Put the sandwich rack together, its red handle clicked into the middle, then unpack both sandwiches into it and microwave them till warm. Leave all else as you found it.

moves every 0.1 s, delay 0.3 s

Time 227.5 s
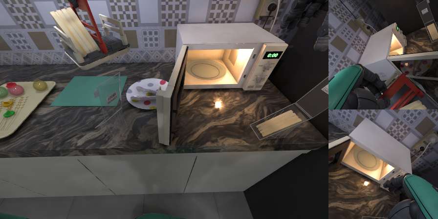C546 R566525321500600500515500599096t515488623i521606624m504606625r487607622l472604602e607485224 L445517355512599507414514451000t515456623i520440625m504444625r487447621l472443609e397534291 E508543

R500495499e500495499 L501499499e499498498
R500491499e500491499 Le497495496
R500487499e499487499 L500499499e496493494
R500485498e499484498 Le495493493
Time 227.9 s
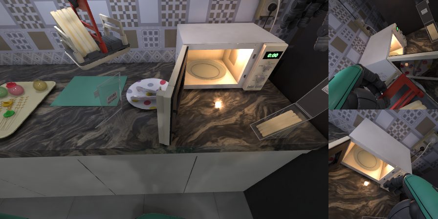C546 R566525321500600500515500599096t515488623i521606624m504606625r487607622l472604602e608485224 L445517355512599507414514452000t515456623i520440625m504444625r487447621l472443609e397534291 E508543

R500483499e499481498 Le495491492
R500482500e499479499 Le494489491
R501481500e499479499 Le494488490
R501480500e499478499 Le493487490
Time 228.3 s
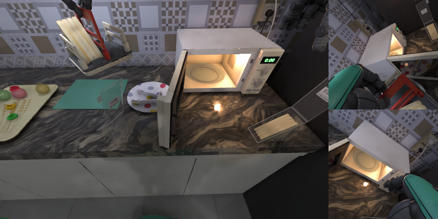C545 R566525322500600500515500599096t515488623i521606624m504606625r487607622l472604602e607485225 L445523356512599507414514452000t515456623i520440625m504444625r487447621l472443609e395537290 E508543

R500480499e499478499 Le494487490
R500480499e499478499 Le494486491
R500481500e499479500 Le494486491
R500482500e500481500 L500498500e495487492
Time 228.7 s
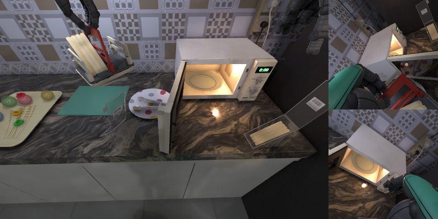C544 R567526324500600500515500599096t515488623i521606624m504606625r487607622l472604602e607486227 L446532358512599507414514452000t515456623i520440625m504444625r487447621l472443609e393541288 E508543

R500484500e500483500 Le496489493
R501487500e500486500 Le497491494
R501490500e500490500 L500498499e497493496
R500493500e500493500 Le498495497
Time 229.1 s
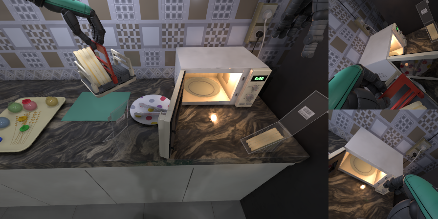C543 R567527326500600500515500599096t515488623i521606624m504606625r487607622l472604602e607486228 L446541360512599507414514452000t515456623i520440625m504444625r487447621l472443609e391545286 E508543

hold
hold
hold
hold
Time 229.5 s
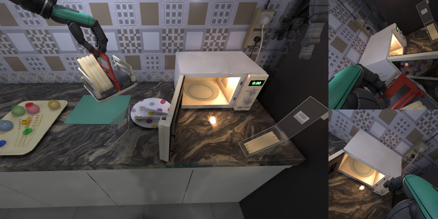C543 R567528327500600500515500599096t515488623i521606624m504606625r487607622l472604602e607486229 L446546361512599507413514452000t515456623i520440625m504444625r487447621l472443609e390547285 E508543

hold
hold
hold
hold
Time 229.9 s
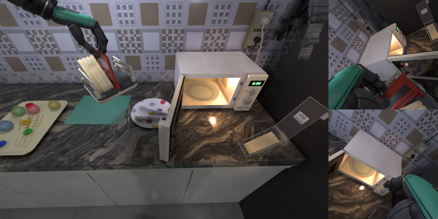C543 R567528327500600500515500599096t515488623i521606624m504606625r487607622l472604602e607486229 L446546361512599507414514452000t515456623i520440625m504444625r487447621l472443609e390547284 E508543

hold
Le496492496
Le493486493
Le493483493
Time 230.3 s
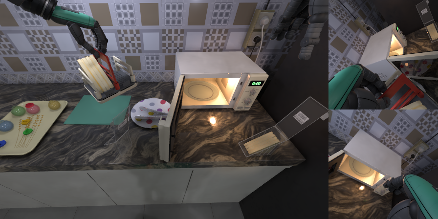C543 R567527327500600500515500599096t515488623i521606624m504606625r487607622l472604602e607486229 L446546361512599507414514452000t515456623i520440625m504444625r487447621l472443609e390547284 E508543

Le494483494
Le494484493
Re499500500 Le495485493
Re499500500 Le496485494
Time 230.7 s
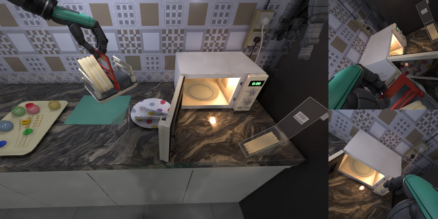C543 R567528327500600500515500599096t515488623i521606624m504606625r487607622l472604602e607486229 L446546361512599507413513452000t515456623i520440625m504444625r487447621l472443609e387542282 E508543

Le498486495
Le498486495
Lt501472484i500517492r500502499e498488495
Le498487494
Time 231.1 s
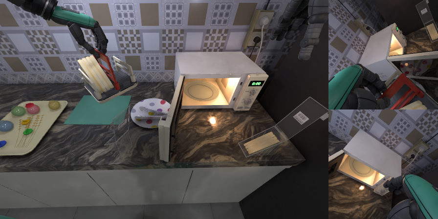C543 R567528327500600500515500599096t515488623i521606624m504606625r487607622l472604602e607486229 L446546361512599507413514452000t515456623i520440625m504444625r487447621l472443609e385536280 E508543

hold
Li499515493r501503499e500492498
hold
hold
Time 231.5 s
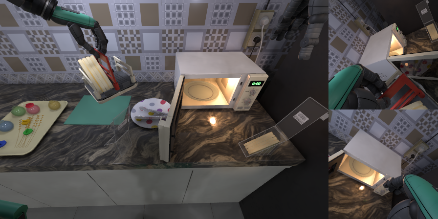C543 R567528327500600500515500599096t515488623i521606624m504606625r487607622l472604602e607486229 L446546361512599507413514452000t516456623i522441624m504444625r487446621l472443609e384530277 E508543

hold
hold
hold
hold
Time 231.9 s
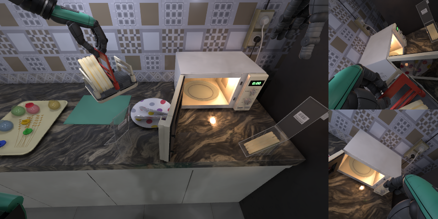C543 R567527327500600500515500599096t515488623i521606624m504606625r487607622l472604602e607486229 L446546361512599507413514452000t516456623i522440624m504444625r487446621l472443609e384528277 E508543

hold
L501497500
L508493505
L517488510
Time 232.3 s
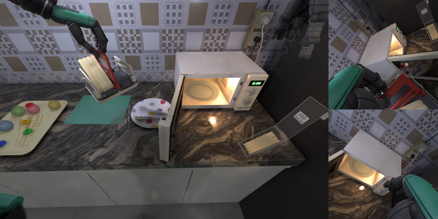C543 R567527327500600500515500599096t515488623i521606624m504606625r487607622l472604602e607486229 L446546361512599507413514452000t516456623i522440624m504444625r487446621l472443609e384528277 E508543

L526485513
L531484513
L536487510500501500500
R501499499 L540492506
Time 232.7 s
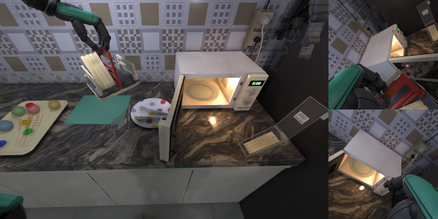C543 R567527327500600500515500599096t515488623i521606624m504606625r487607622l472604602e607486229 L449544363512599507413514452000t516456623i522440624m504444625r487446621l472443609e387526280 E508543

L543496502
L543498500501501500500e518493515
L543498499e519491514
L543498499e520492514
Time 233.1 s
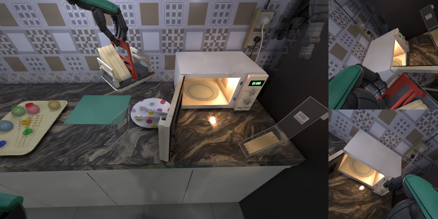C543 R567527327500600500515500599096t515488623i521606624m504606625r487607622l472604602e607486229 L464539367512599506413513453000t516456623i522440624m504444625r487446621l472443609e395523289 E508543

L544500498500501500500t500472485i498515494r501504498e522493514
L544500497e523492513
L543499497
L543499497501501500500
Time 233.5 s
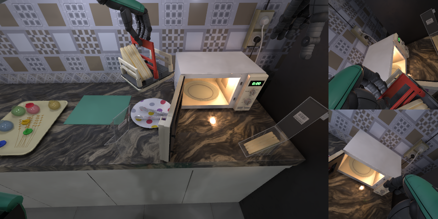C543 R567527327500600500515500599096t515488623i521606624m504606625r487607622l472604602e607486229 L483539368512599506412513454000t516456623i522440624m504444625r487446621l472443609e403520295 E508543

L543499496
L543500494500501500500
L543499494e530491509
L543499494501501500500e530491507
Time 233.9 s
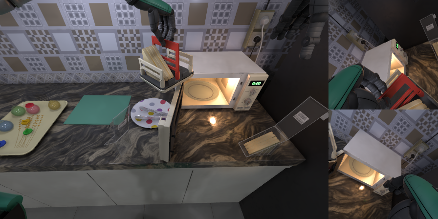C543 R567527327500600500515500599096t515488623i521606624m504606625r487607622l472604602e607486229 L501539367512599506412513455000t516455623i521440624m504444625r488447621l472443609e414517301 E508543

L543499495501501500500e531494506
L543500495e533497506
L543500495500501500500e535497504
L543500494e536497502
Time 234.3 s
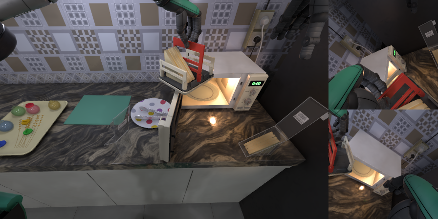C543 R567527327500600500515500599096t515488623i521606624m504606625r487607622l472604602e607486229 L520540365511599506411513456000t516455623i521440624m504444625r488447621l472443609e427514305 E508543

L542502494501501500500e536499501
L541505495e536502500
L539513495501501499500e533505500
L535521495
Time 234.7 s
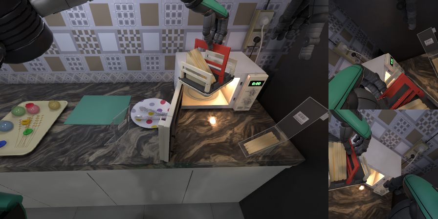C543 R567527327500600500515500599096t515488623i521606624m504606625r487607622l472604602e607486229 L539541363511599505410512457000t516456623i521440624m504444625r488447621l472443609e442513308 E508543

L527529497
L518536498500501500500
L510539498
L504541499e499515503
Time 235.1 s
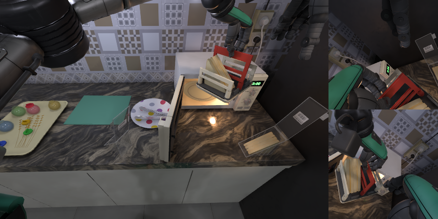C543 R567528327500600500515500599096t515488623i521606624m504606625r487607622l472604602e607486229 L556547362511599505410513459000t516455623i521440624m504444625r488447621l472443609e457516308 E508543

L500542499e497514504
L499542499e497517504
L499541500e497518503
L499542500e500520503
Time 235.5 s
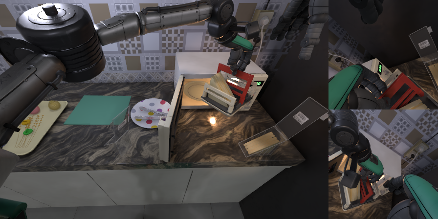C543 R567528327500600500515500599096t515488623i521606624m504606625r487607622l472604602e607486229 L562564361511599505409512460000t516456623i521440624m504444625r488447621l472443609e461523309 E508543

L499542500e501519503
L500541499e503519501
L500538499e503518500
L500536499e503519499
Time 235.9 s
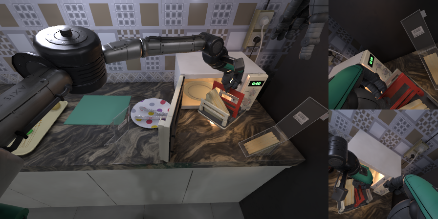C543 R567527327500600500515500599096t515488623i521606624m504606625r487607622l472604602e607486229 L562583361511599505409512460000t516455623i521440624m504444625r488447621l472443609e460531310 E508543

L500533499e505518499
L500528500e504515498
L499524500e503512498
L499520499
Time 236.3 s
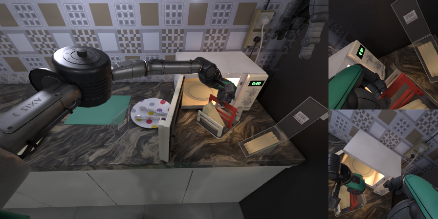C543 R567527327500600500515500599096t515488623i521606624m504606625r487607622l472604602e607486229 L562600361511599505409512460000t516456623i521440624m504444625r488447621l472443609e461539310 E508543

L500510499
L500502499
L500498500
hold
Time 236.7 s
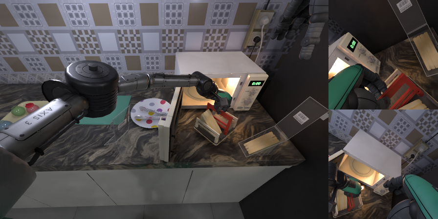C543 R567527327500600500515500599096t515488623i521606624m504606625r487607622l472604602e607486229 L561612361511599505409512460000t516456623i521440624m504444625r488447621l472443609e463546310 E508543

hold
hold
hold
L500503499
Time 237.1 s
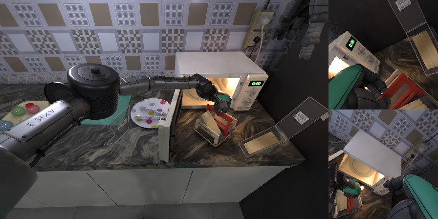C543 R567527327500600500515500599096t515488623i521606624m504606625r487607622l472604602e607486229 L562613361511599505409512460000t516456623i521440624m504444625r488447621l472443609e463546310 E508543

L500508499
L499510500
L499509500m501511494
L500507500
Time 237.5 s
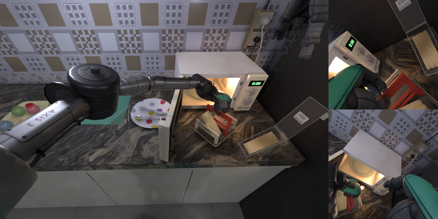C543 R567527327500600500515500599096t515488623i521606624m504606625r487607622l472604602e607486229 L562614361511599505409512460000t516456623i521440624m504444625r488447621l472443609e464547309 E508543

L500506500
L500506500
L500505499
L499505499
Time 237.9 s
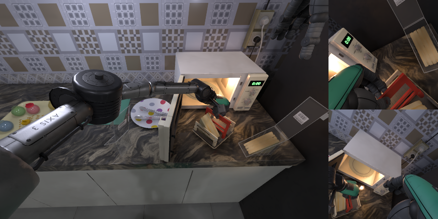C543 R567527327500600500515500599096t515488623i521606624m504606625r487607622l472604602e607486229 L562618361511599505409512460000t516456623i521440624m504444624r488447621l472443609e464550309 E508543

hold
hold
L500503499t499486494i500508498m500505498r500502499
L500500499t500499500i500500501m500501500r500500501
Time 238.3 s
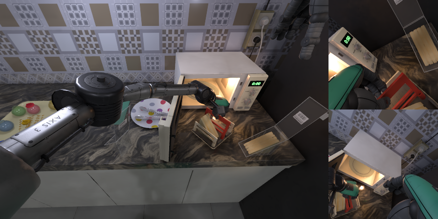C543 R567527327500600500515500599096t515488623i521606624m504606625r487607622l472604602e607486229 L562619361512599506409513460000t516455623i521440624m504444624r488447621l472443609e465551309 E508543

Lt500501500i500499500m500499500r500499500l500499500
Lt500501499i500499499m500499499r500498500l500498500
Lt500501499i500498499m500498499r500497499l500497500
Lt500502500i500497500m500497500r500497500l500496500
Lt499514501i500490501m500490501r500489500l501491500
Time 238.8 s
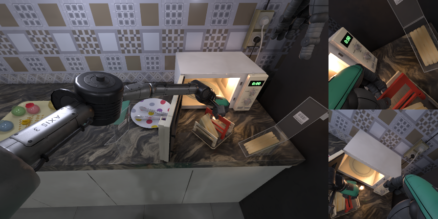C543 R567527327500600500515500599096t515488623i521606624m504606625r487607622l472604602e607486229 L562619361511599505409513460002t516457624i521438625m504443625r488446621l472443609e465550309 E508543

Lt499515501m500492501r500490501l500492500
Li500495501r500491501l500493500
L500499500i500501500
L499491500i500503500
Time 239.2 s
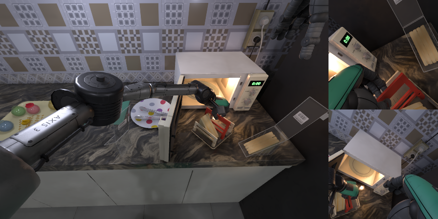C543 R567527327500600500515500599096t515488623i521606624m504606625r487607622l472604602e607486229 L562619361511599505409512460011t516462623i521434625m504438625r488441621l472437609e465551309 E508543

L499481500i500504500
L497470500e493477505
L495464499501498499500e488472506
L489457498502496498500e478467506
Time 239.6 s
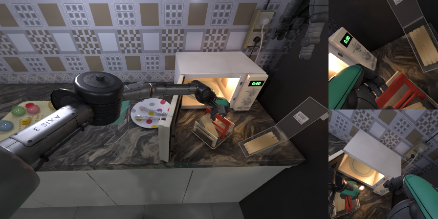C543 R567527327500600500515500599096t515488623i521606624m504606625r487607622l472604602e607486229 L562618361511599505409512460027t515473624i521430625m504433625r488432622l472431609e464550309 E508543

Re500500500 L482453496502494498500e471461504
L477451496502492498500e470458501
L476452496502492497500e470460497
L477451496503492497500
